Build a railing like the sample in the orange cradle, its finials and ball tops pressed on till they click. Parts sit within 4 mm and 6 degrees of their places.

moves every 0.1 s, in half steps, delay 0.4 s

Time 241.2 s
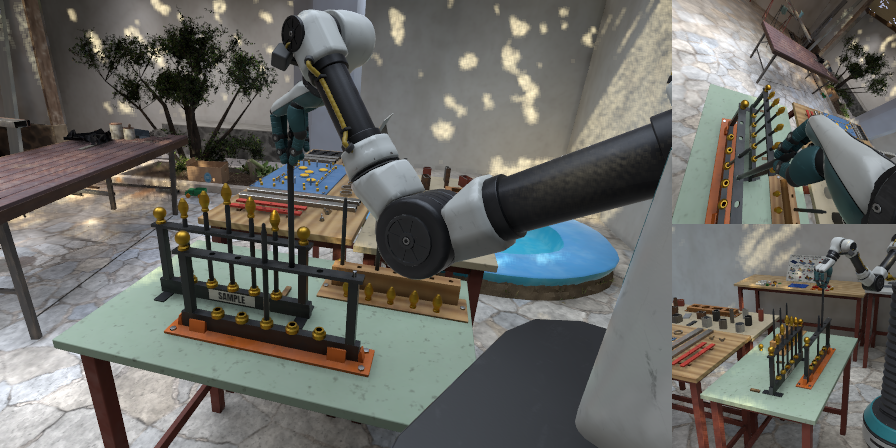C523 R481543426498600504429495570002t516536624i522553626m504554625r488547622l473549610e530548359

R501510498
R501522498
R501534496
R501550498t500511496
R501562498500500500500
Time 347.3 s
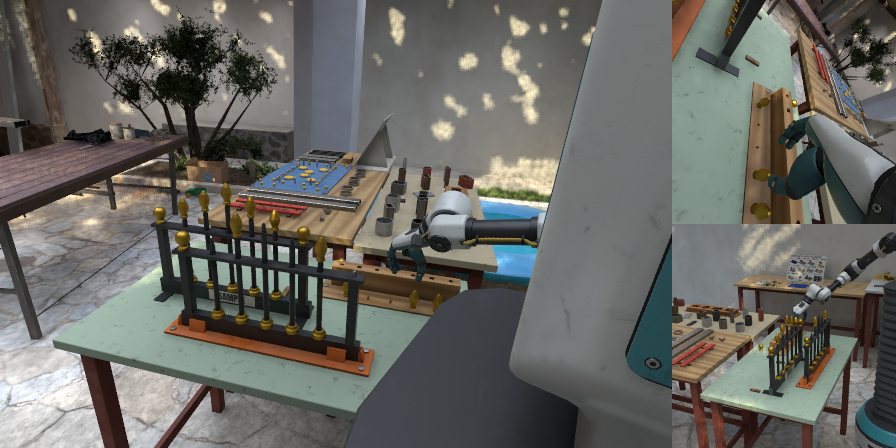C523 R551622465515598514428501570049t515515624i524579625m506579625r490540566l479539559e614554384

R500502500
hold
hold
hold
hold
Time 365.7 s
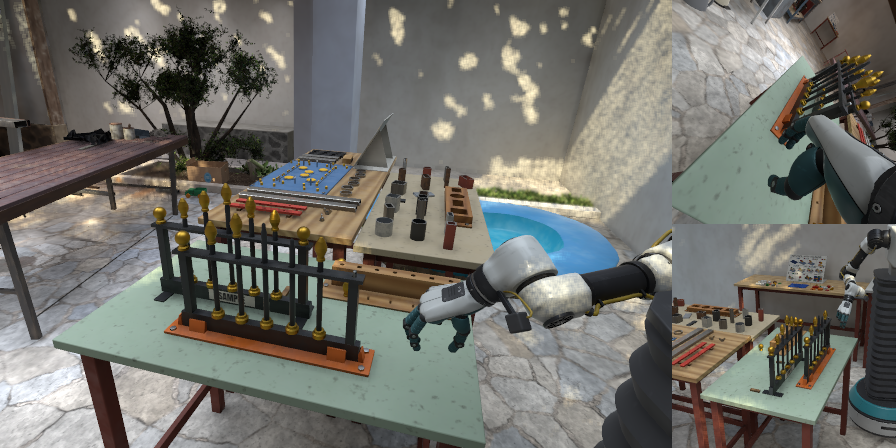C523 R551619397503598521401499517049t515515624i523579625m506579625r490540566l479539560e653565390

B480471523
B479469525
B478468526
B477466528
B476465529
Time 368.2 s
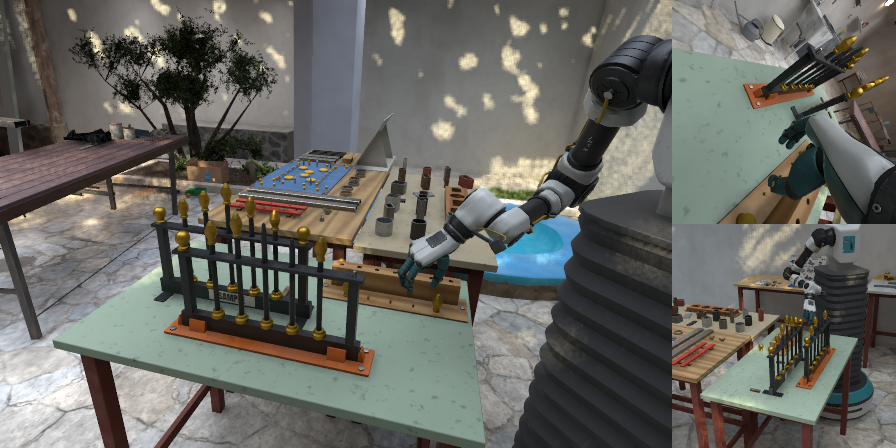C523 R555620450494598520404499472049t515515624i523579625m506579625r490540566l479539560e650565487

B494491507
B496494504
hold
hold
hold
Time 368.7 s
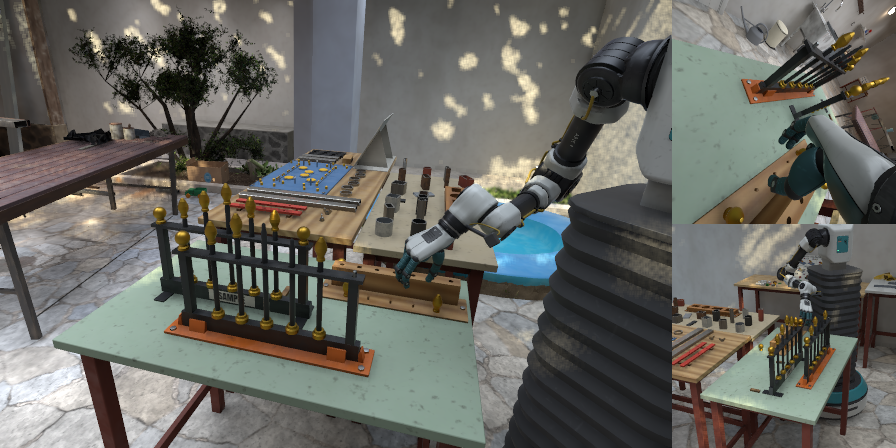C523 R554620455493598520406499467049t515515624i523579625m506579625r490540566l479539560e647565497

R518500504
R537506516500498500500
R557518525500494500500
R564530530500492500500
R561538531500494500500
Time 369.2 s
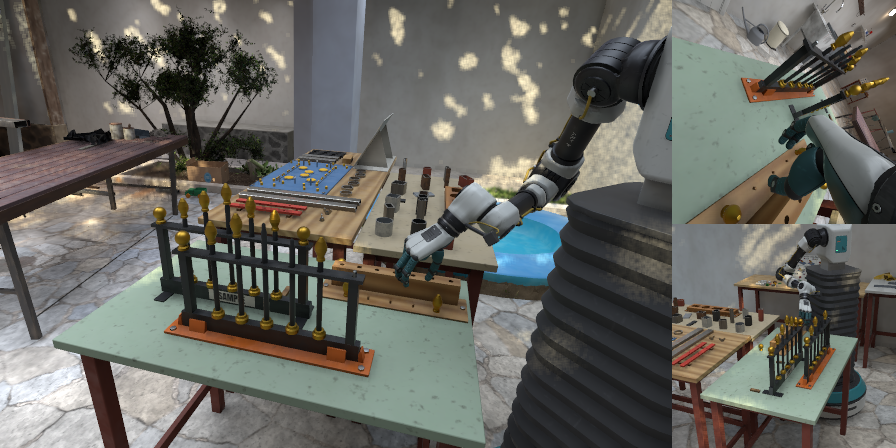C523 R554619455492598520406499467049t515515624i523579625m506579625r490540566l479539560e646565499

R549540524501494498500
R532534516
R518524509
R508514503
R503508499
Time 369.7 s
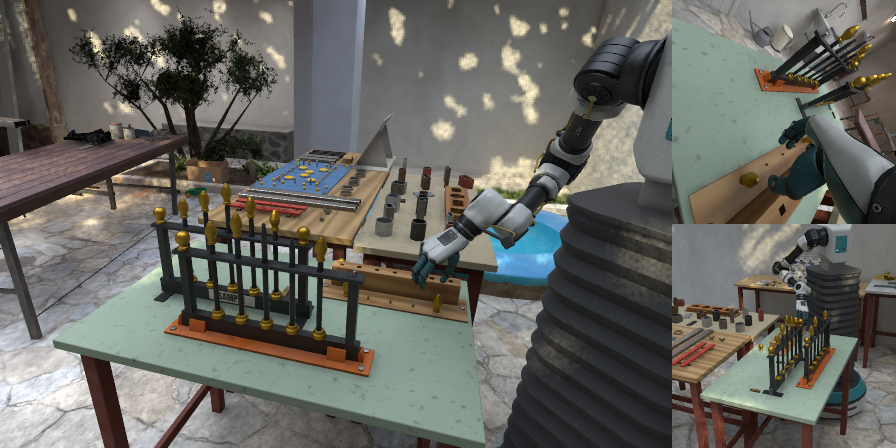C523 R567625462491598519407499463049t515515624i523579625m506579625r490540566l479539560e656555506

hold
hold
hold
hold
hold
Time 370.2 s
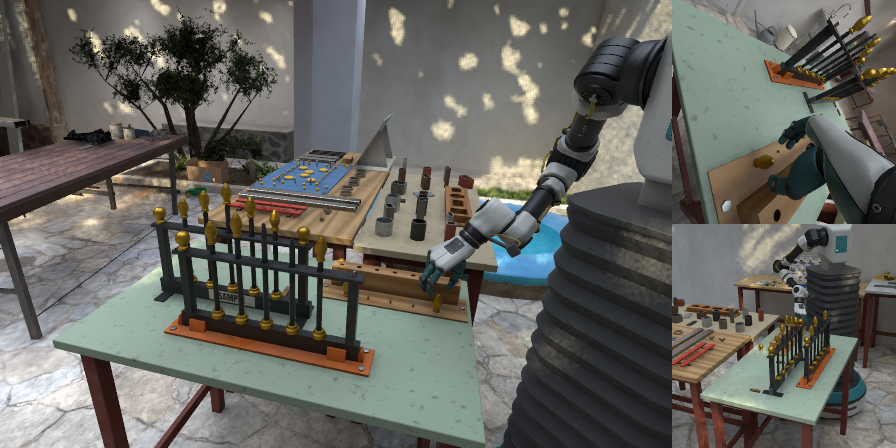C523 R572631465492598519408500461049t515515624i523579625m506579625r490540566l479539560e660554506

R499508497t500505500i500495500m500495500
R501520496
R501530496i500495500m500495500
R501534496t500504500i500495500m500495500
R499528497t500504500i500495500m500495500
R501520498i500495500m500495500
R499510497t500504500i500495500m500495500
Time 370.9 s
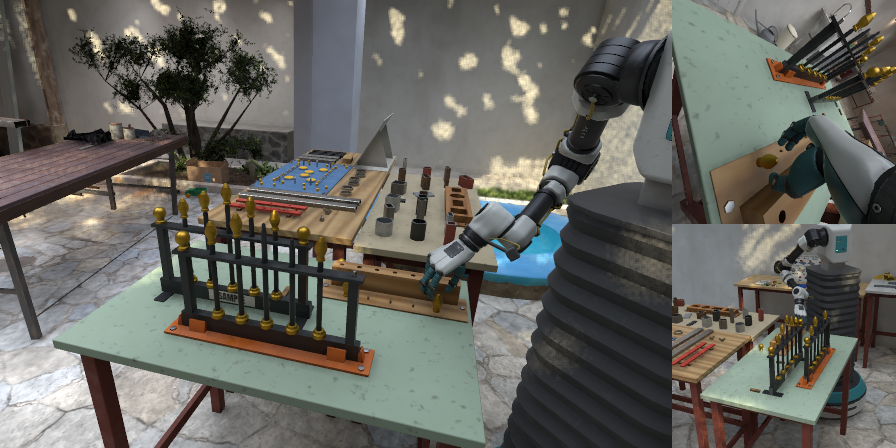C523 R572634465492598519408500461041t515519624i523575625m506575625r490540566l479539560e660556504

Rt500504500i500495500m500495500
Rt500504500i500495500m500495500
Rt500504500i500495500m500495500
Rt500504500i500495500m500495500
Rt500504500i500495500m500495500
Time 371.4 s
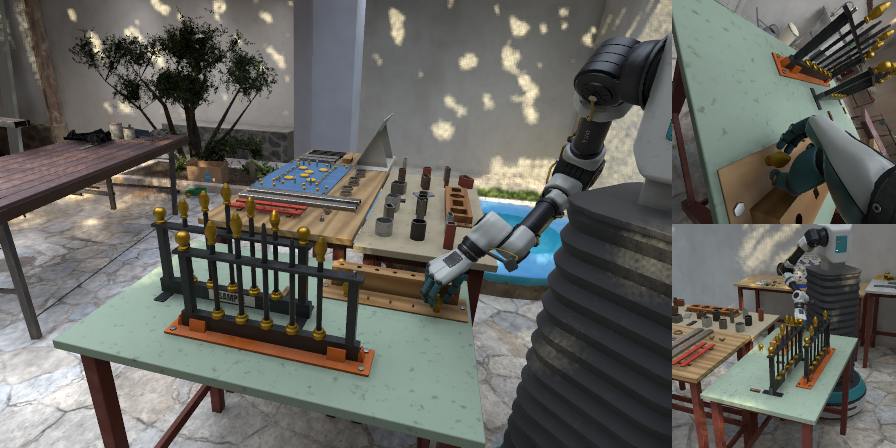C523 R572640465492598519408500461029t515524624i523567625m506567625r490540566l479539560e662559499

Rt500505499i500497499m500498499
Rt501516495i499493497m500494496r500500498l500501498
Rt503527490i498489495m500489494r500500497l501500497
Rt503529489i498486495m499487494
Ri497485495m499486494r500500497l501501497
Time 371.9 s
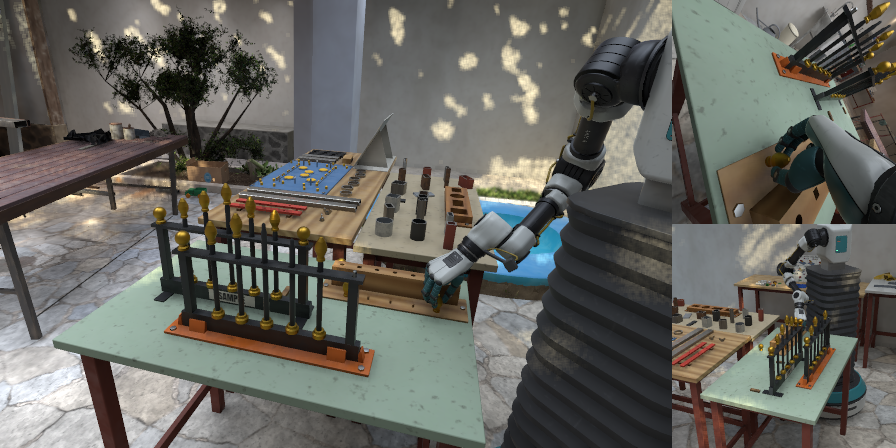C523 R572640465492598519408500461020t515527625i524561626m506562626r490540566l479539560e662559499

R499496497r500500497l501501497
hold
Rr500500497l500500498
hold
Rr500501497l500500498
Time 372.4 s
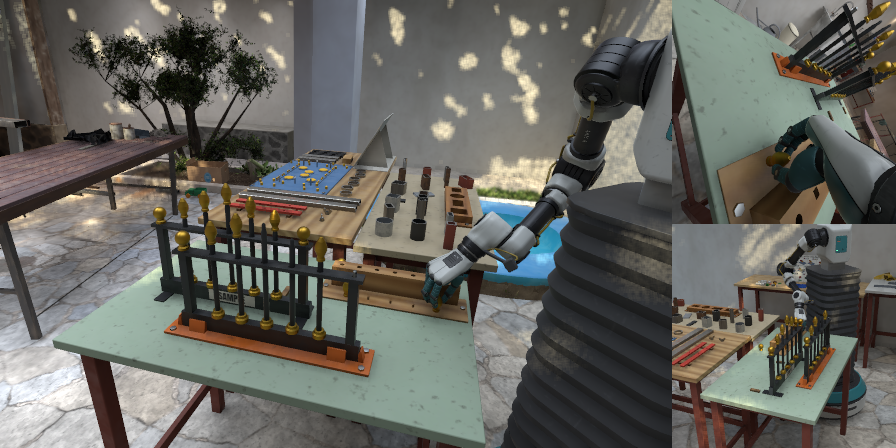C523 R572640465492598519408500461016t516530624i524561625m506561625r490540562l479540556e662559499

hold
R499486497
R499466497t502527489r499501498l500501499
R497446497
R491436495
R476436489i498485494r500502499l500501499
R454436479
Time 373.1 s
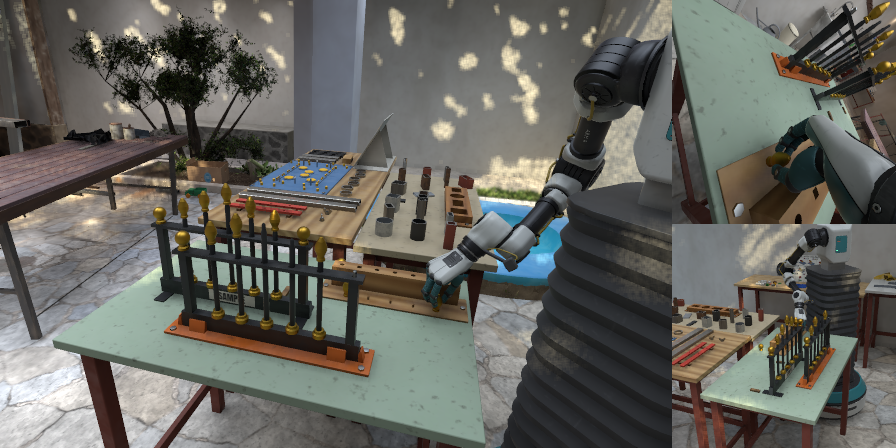C523 R572639465492598519408500461016t516530624i523561625m506561625r490541557l479540552e662559500

R432432471500502500500
R419428466
R411424463500502500500
R411422463500502500500
R411422463
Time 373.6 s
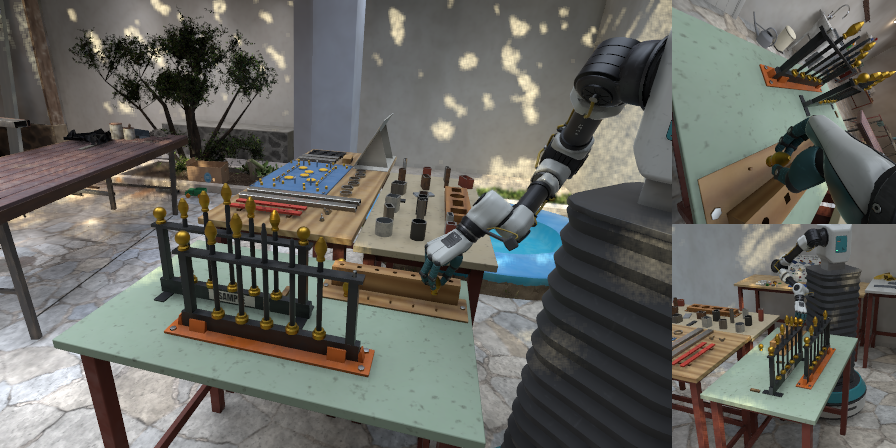C523 R567625463492598519408500461016t516530624i524561625m506561625r490543556l478542551e654553509

R414422462502502501500
R414422462
R412422462500502500500
R411424463
R412424462500502500500
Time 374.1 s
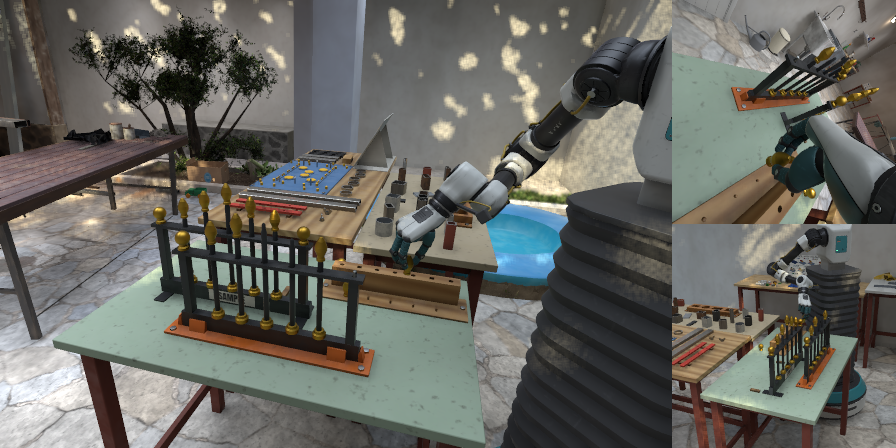C523 R546607455492598519407500463016t516530624i524561625m506561625r490543556l478542551e629555511

R412424462
R411424459
R409426458501502503500
R409430458501504503500
R406436455501506503500
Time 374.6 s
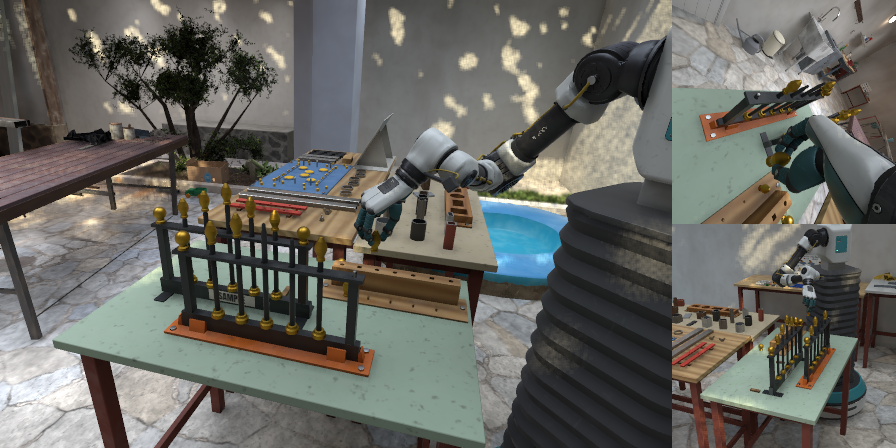C523 R524588447493598519407500464016t516530624i524561625m506561625r490543556l478542551e608564496

R404444453502506501500
R411462451500506500500t501527489
R423484455499508502500
R441504464501508503500
R462514476501506503500
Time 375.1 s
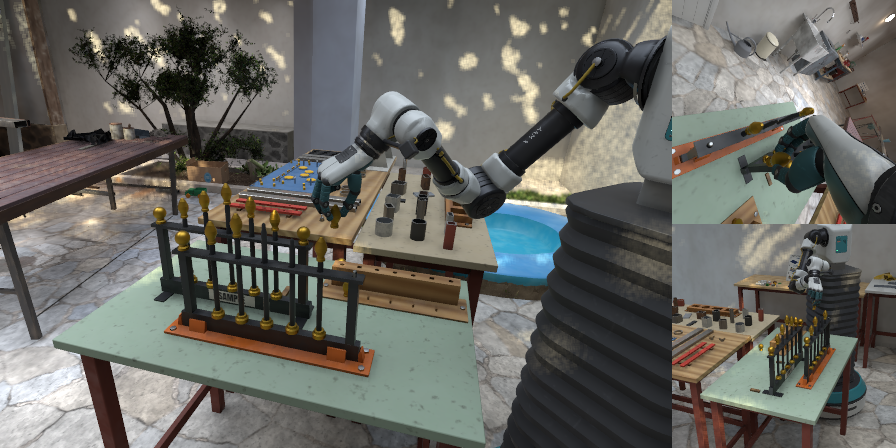C523 R501571437493598519406500466016t516530624i524561625m506561625r490543556l478542551e585568465

R481516489501504503500
R495514496
R501506498499502502500
hold
hold
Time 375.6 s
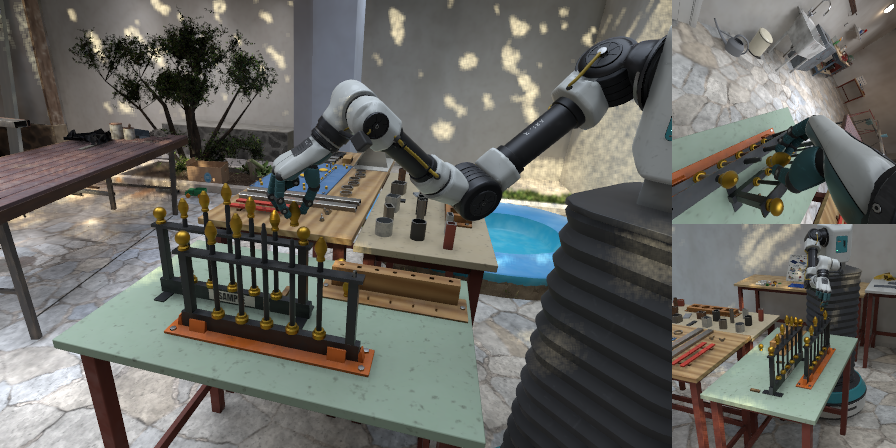C523 R483568427495598520404501471016t515530624i524561625m506561625r490543556l478542551e573560444

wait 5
R506494502
R508494503
hold
hold
hold
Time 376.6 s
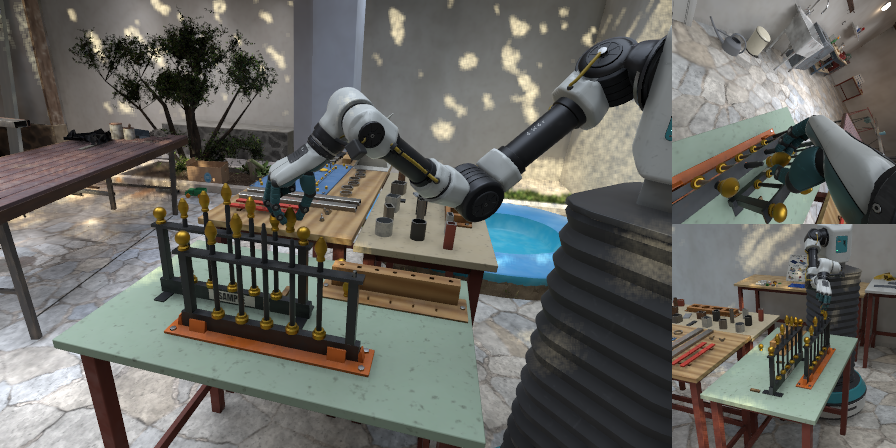C523 R481570426495598520404500473016t515530624i524561625m506561625r490543556l478542551e574561443

R503498499
R503502499497500501500
R504506499
R504508499497500501500
R504508499497500501500
R504508499497500501500
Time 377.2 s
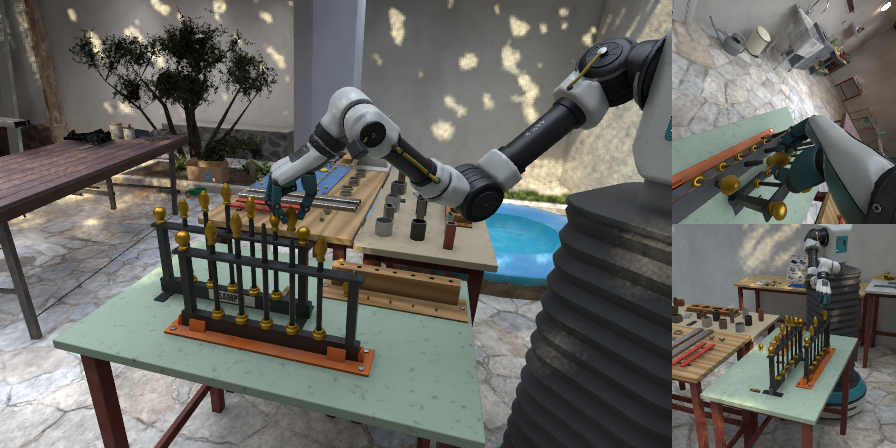C523 R482570427495598520404500473016t515530624i524561625m506561625r490543556l478542551e574561444

R504508499
R503508499
R503508499
R503508499
R504508499
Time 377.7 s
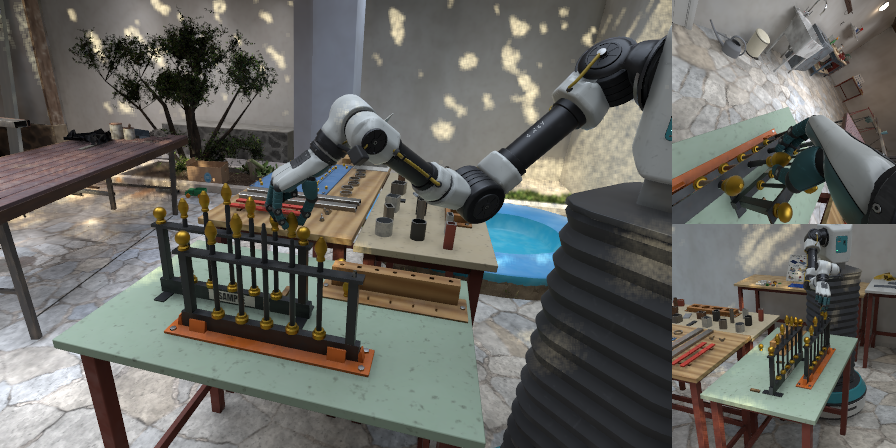C523 R482573427494598518404499473016t515530624i524561625m506561625r490543556l478542551e576562445

R504508499
R504508499
R503506499
hold
hold
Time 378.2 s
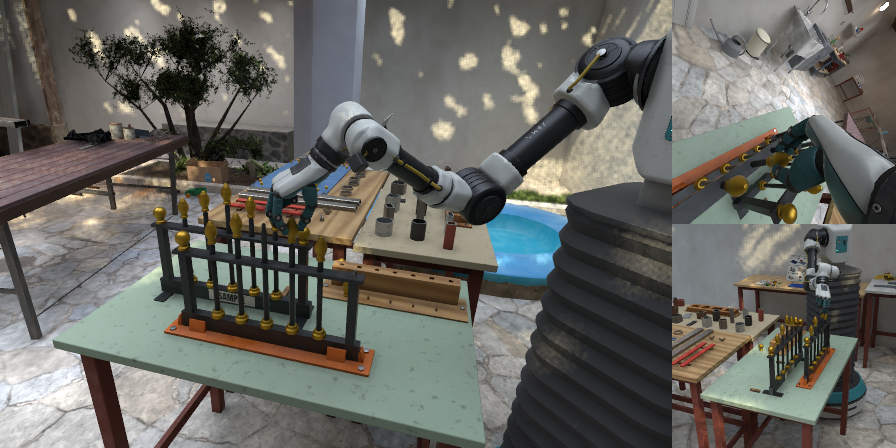C523 R482576427494598518404499473016t515530624i524561625m506561625r490543556l478542551e577563446

hold
R503502499
R503506499
R504508499
R504512499
R504514501
R502518501
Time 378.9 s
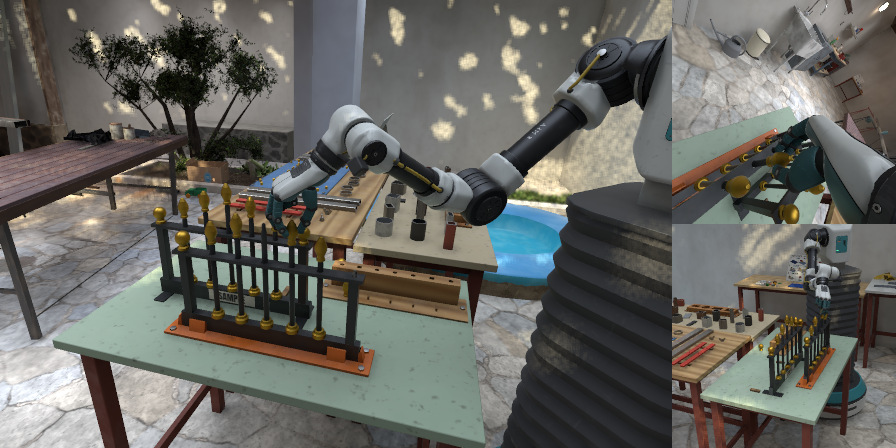C523 R482578427493598517404498473016t515530624i524561625m506561625r490543556l478542551e577564446

R503520499
R504524499
hold
R503498499501500498500t504528489
hold
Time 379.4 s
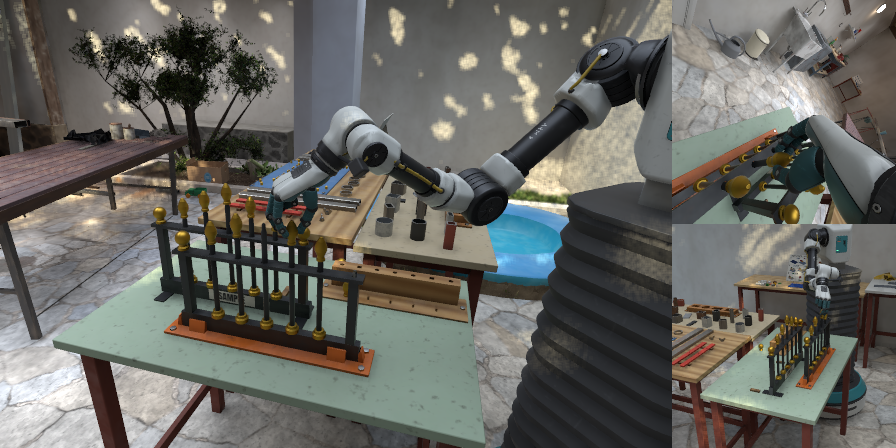C523 R482578427493598517404497473016t514530623i524560625m506561625r490543556l478542551e577564446

hold
hold
hold
hold
R506494500498500499500
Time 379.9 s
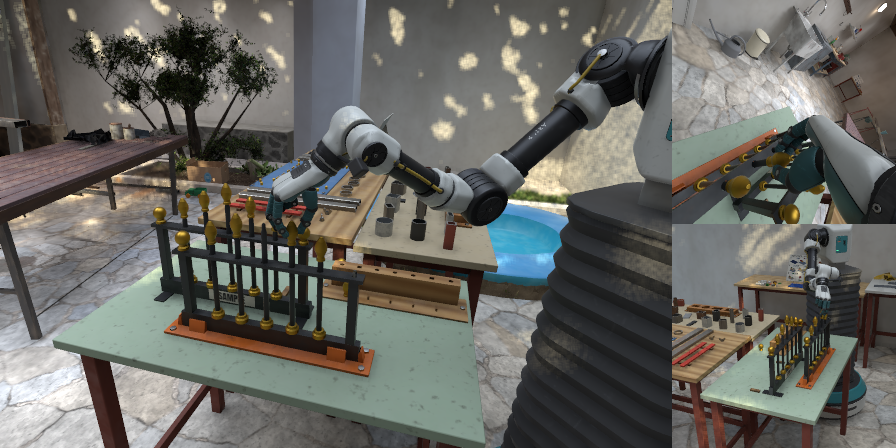C523 R482578427493598518404498473016t514530623i524560625m506561625r490543556l478542551e577564446

R508490501
hold
R504490499500500500500
hold
hold
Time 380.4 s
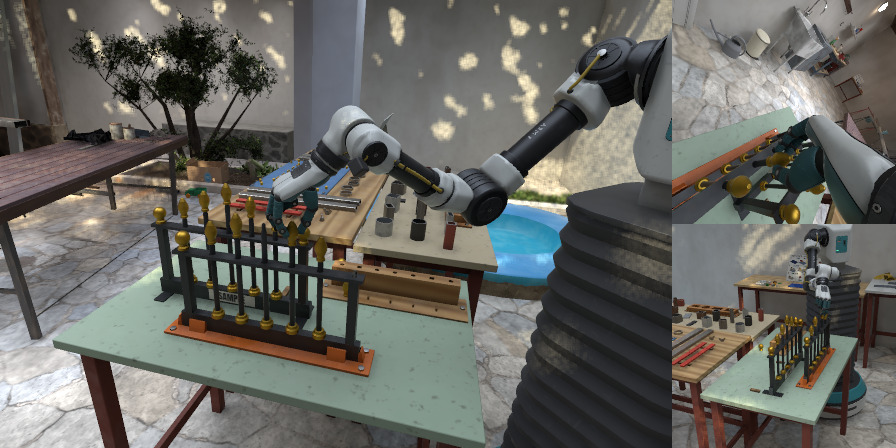C523 R482578427494598517404498473016t515530624i524560625m506561625r490543556l478542551e577564446

hold
hold
R503496499t501521493i498490497m500490496
R503500499t500507498i499496499m500496499
R504500499t500499500i500501500m500501500
R504494499t500497500i500503500m500503500
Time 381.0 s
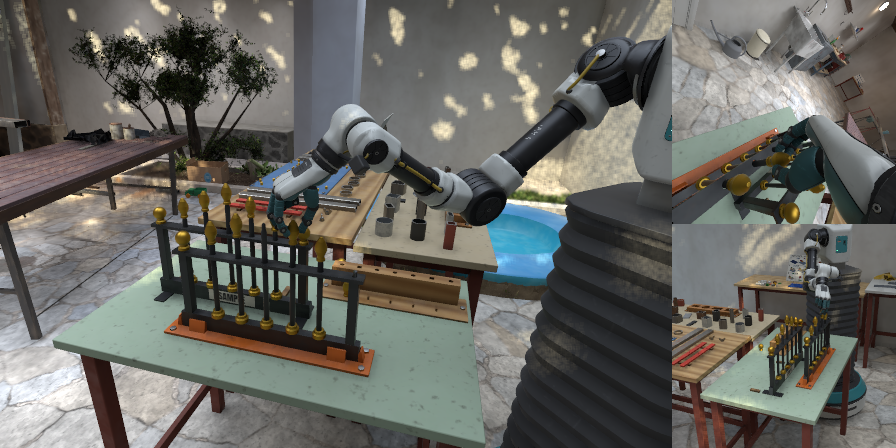C523 R483577427494598517404498473016t515530624i524560625m506561625r490543556l478542551e578564447

R504476499t500495500i500505500m500505500
R504456501t500483500i501518499m500518499r500498504l500498504
R505446508i500519499m500519499l500499503
R510450521500504500500i500514500m500514500r500498507l501498506
R513454545500508500500t500496500l501500503
R515462569501514498500r500500502l500500503
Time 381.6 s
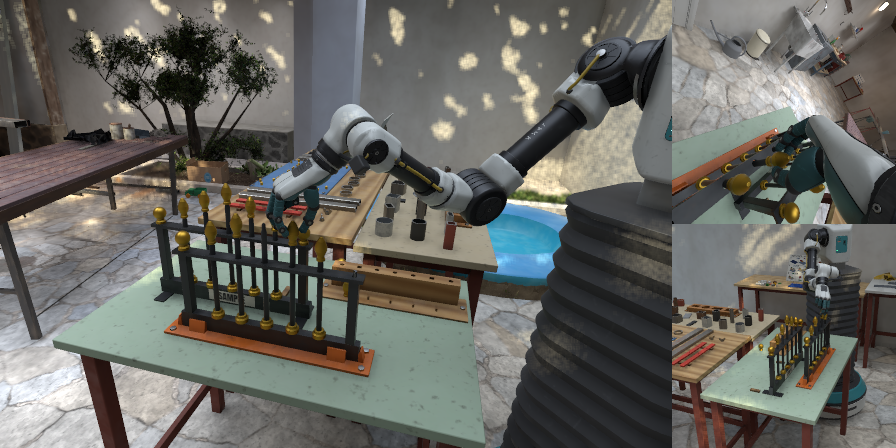C523 R483576427494598517404498473023t515527624i524564625m506565625r490543556l478542551e577564446

R511474591503516499500r500500502l500500502
R505490602502518501500r500500502
R502512607502518501500
R503530608501516498500r500500502l501500501
R506548600501512498500
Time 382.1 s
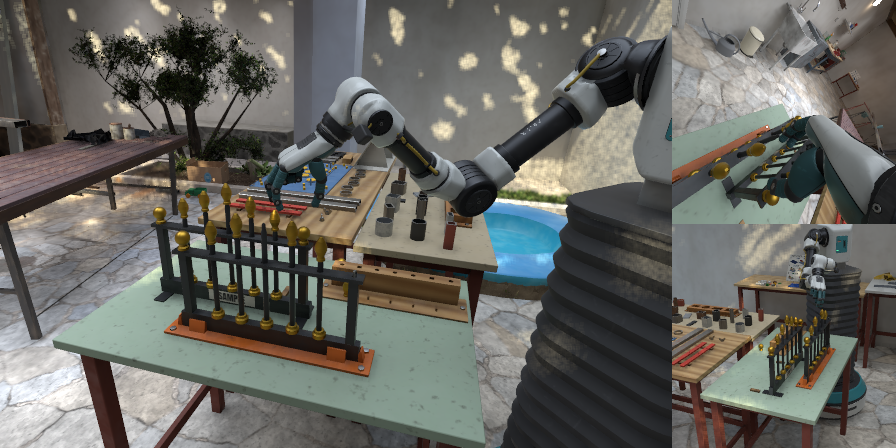C523 R485565435495598517402498478056t515511624i524582625m506583625r490541563l478540557e574561454

R510558595500508500500r500499501
R517568589l500499501
R523570583502502501500
R527574578502502501500
R528576576
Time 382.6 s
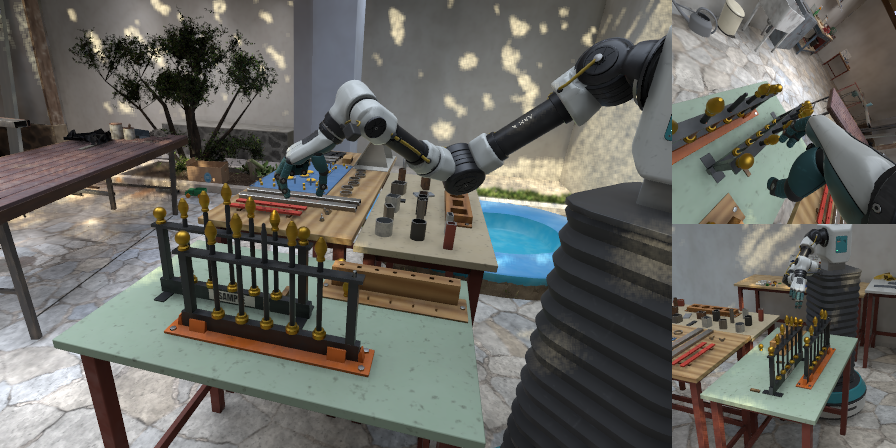C523 R485570462498598519400499492056t515512624i524582625m506583625r490541565l479540559e579556480

R530578575500500500500
R533580572500498500500
R537580569500496500500
R539580567500496500500
R542580566500496500500
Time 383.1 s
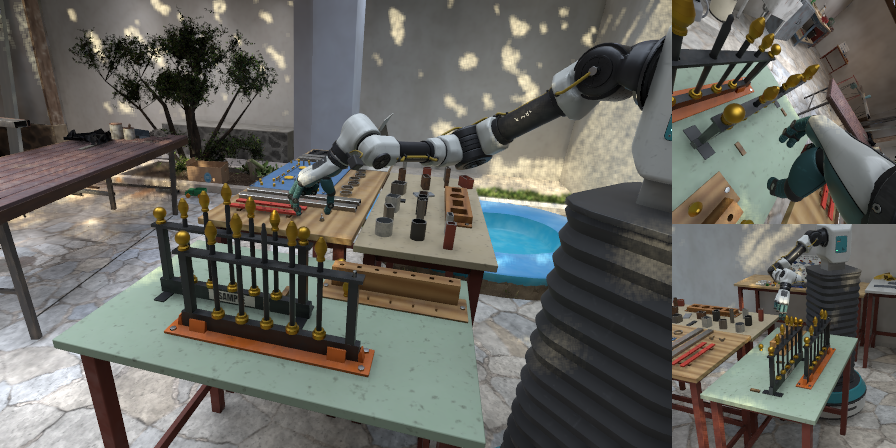C523 R490589483498598520400499494056t515512624i524582625m506583625r490540566l479539560e591547504

R544582565500496500500
R545582563502494501500
R545580559503494499500
R541572551
R536562541500496500500
